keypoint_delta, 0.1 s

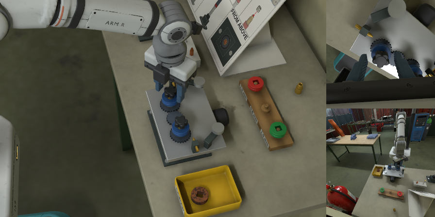R 16 954 753, 0 100 0, 82 0 -58, 50. Camera 1072, 0 81 59, 100 0 0

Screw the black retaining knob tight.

R500495500500501500500500500
